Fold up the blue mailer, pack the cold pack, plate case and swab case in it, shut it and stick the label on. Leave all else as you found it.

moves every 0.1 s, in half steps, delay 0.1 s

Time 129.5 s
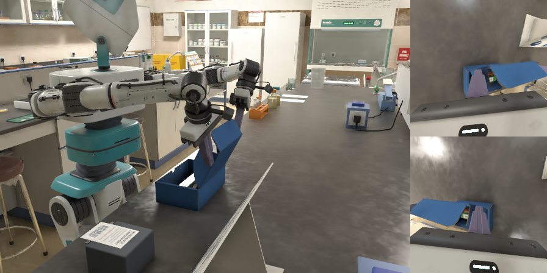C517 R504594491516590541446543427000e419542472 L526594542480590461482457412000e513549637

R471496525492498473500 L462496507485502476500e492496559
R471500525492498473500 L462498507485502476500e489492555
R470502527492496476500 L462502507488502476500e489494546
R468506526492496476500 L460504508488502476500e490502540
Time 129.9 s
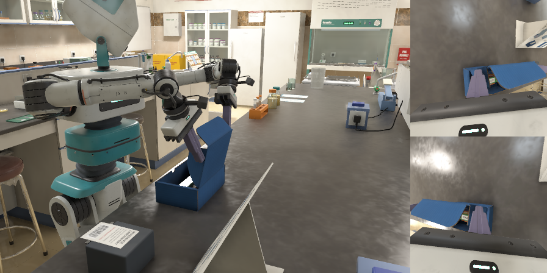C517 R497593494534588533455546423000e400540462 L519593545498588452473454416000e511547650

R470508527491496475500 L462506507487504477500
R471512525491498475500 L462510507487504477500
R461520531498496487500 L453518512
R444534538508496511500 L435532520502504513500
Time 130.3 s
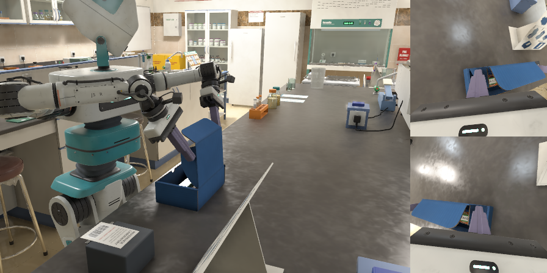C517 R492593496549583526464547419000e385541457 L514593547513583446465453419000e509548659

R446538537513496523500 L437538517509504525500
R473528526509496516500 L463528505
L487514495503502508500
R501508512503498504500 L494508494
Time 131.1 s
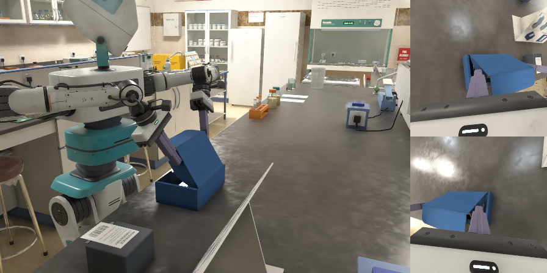C517 R481598501544585529461547421000e381543456 L502598552508585448468453418000e508550661

R468558526511498517500e509512500 L464556508508504520500
R474554523509498516500 L469554506507502517500e503516499
R486534518506498510500 L481534501503502511500e502508496
R494514508 L492514503500502504500e498500504
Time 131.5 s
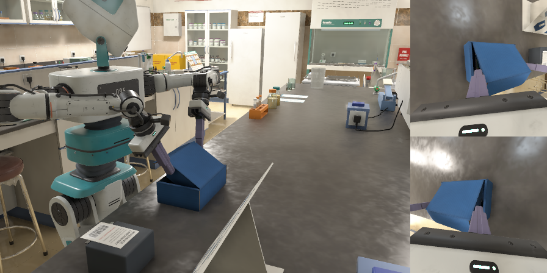C517 R474608504534588534455547424000e381545456 L496608555497588453472454416000e508553661

R486504484 L507504526
R477494463 L526498550499502502500
R473460461501500494500 L548482541497506505500
R475426475499500484500 L566470517495512509500
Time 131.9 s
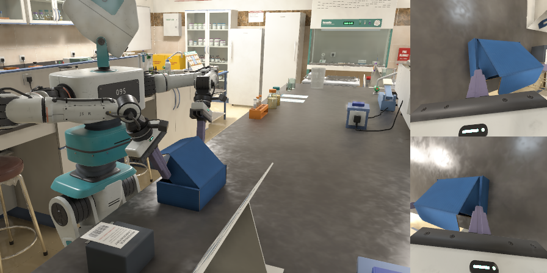C517 R472610502532588535455547424000e378547455 L497610559495588453473453416000e506554667

R474412502499500481500e442484503 L571474485497514510500
R472414528499500484500e450480505 L571484463497514510500
R473418542499500484500 L572490450495514509500
R475428548499498484500 L566494451496512507500
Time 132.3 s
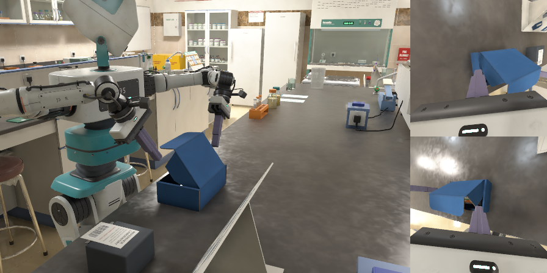C517 R465591501543583534461552424000e365544455 L513604559484586451468448420000e507554664

R483456532 L539498469498506504500
R494486511501500498500
hold
hold
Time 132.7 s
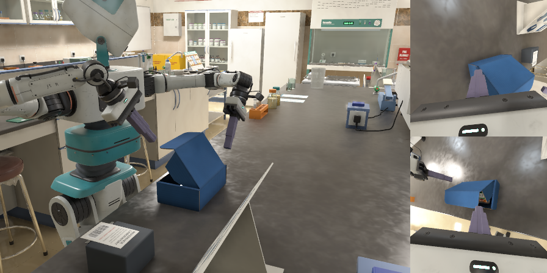C517 R462581507549580534465554423000e360543456 L522604552477584451466446423000e510555655

L500500500500500500500
R500500500
hold
R504502505 L497500494
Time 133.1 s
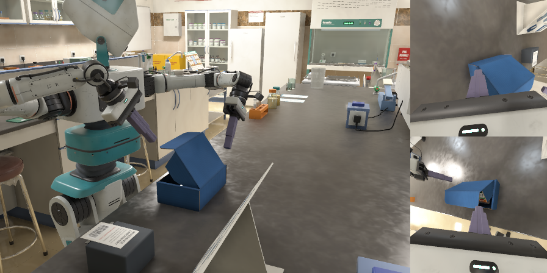C517 R462581507549580534465554423000e360543456 L522604552477584451466446423000e510555655

R522514527 L481502458
R542524554 L464504422
R548522575e575470503 L456506407e514490426
R544512589e583466510 L457506405e511488424
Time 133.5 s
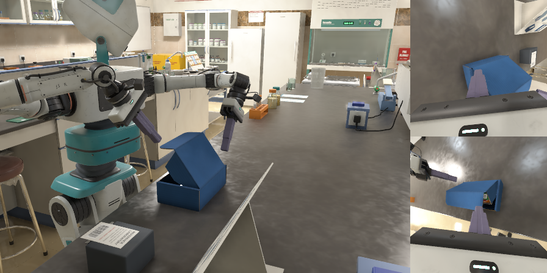C517 R466584513549580534465554423000e367541456 L518604543477584451466446423000e512555648

R541506594e588462517 L456502407e504492419
R539508589501498498500e583466523 L455504413e503496425
R524520553 L465512450
R507532517 L476514490
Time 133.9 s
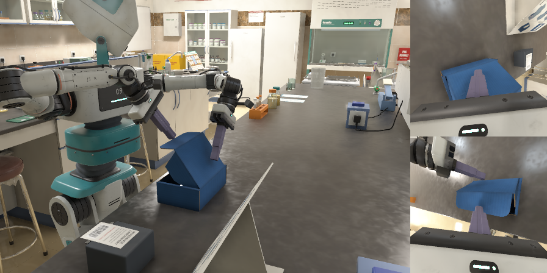C517 R476587533549580534466554423000e386533460 L508605523477584451466446423000e513553630

R499536502 L483512507
R500536500 L489510508
R503534499 L490510506
R505532498 L493510505
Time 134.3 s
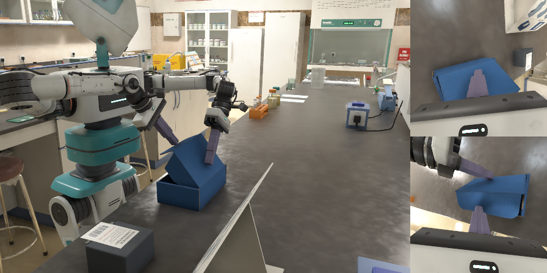C517 R476594535549580535466554423000e389535460 L504607522478584450466445424000e513554630

R509530496 L493510505
R512528495 L493510505502500501500
R515526492 L493510505
R515522492e509506500 L493512505
